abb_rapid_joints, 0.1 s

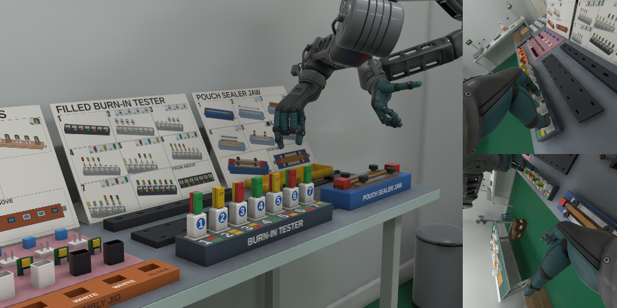R joints -53 16 -16 126 63 -88 18, -13 -20 257, -84 54 2, 38 62 -68, 96, tips 15 -12 123, 21 106 124, 4 106 125, -13 107 122. L joints -11 48 -55 132 -13 -109 130, 219 246 176, 1 -2 -100, -38 -92 1, 32, tips 15 -14 124, 14 -79 125, 7 -44 74, -10 -40 66. Torso joints 594. Base. Camera -150 1523 391, 37 -91 -18, -93 -37 0
T_ROB_R: MoveAbsJ [-52.7,15.8,-16.0,125.9,62.6,-87.8,18.3], vmax, fine, tool0;
T_ROB_R: g_MoveTo 96.0;
T_ROB_R: Set_thumb [14.9,-12.1,123.1];
T_ROB_R: Set_index [21.1,105.7,124.2];
T_ROB_R: Set_middle [3.9,106.4,125.3];
T_ROB_R: Set_ring [-12.5,106.7,121.6];
T_ROB_L: MoveAbsJ [-10.9,47.6,-55.3,131.9,-12.7,-109.3,129.6], vmax, fine, tool0;
T_ROB_L: g_MoveTo 32.0;
T_ROB_L: Set_thumb [14.7,-14.4,123.9];
T_ROB_L: Set_index [14.4,-79.2,124.9];
T_ROB_L: Set_middle [6.6,-43.6,73.9];
T_ROB_L: Set_ring [-9.8,-39.9,65.7];
Set_torso [593.8];
Set_base [0.0,0.0,0.0];

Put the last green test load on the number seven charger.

T_ROB_R: MoveAbsJ [-52.7,15.7,-16.0,125.9,62.5,-87.8,18.2], vmax, fine, tool0;
T_ROB_R: Set_thumb [14.9,-12.0,123.1];
T_ROB_R: Set_index [21.1,105.6,124.2];
T_ROB_R: Set_middle [3.9,106.3,125.3];
T_ROB_R: Set_ring [-12.6,106.7,121.6];
T_ROB_L: MoveAbsJ [-7.4,44.4,-54.6,129.9,-11.5,-110.8,126.6], vmax, fine, tool0;
T_ROB_L: g_MoveTo 32.2;
T_ROB_L: Set_thumb [14.8,-13.9,123.9];
T_ROB_L: Set_index [14.5,-79.4,124.9];
T_ROB_L: Set_middle [6.7,-43.6,74.1];
T_ROB_L: Set_ring [-9.8,-39.9,65.8];
Set_base [0.0,-0.1,0.0];
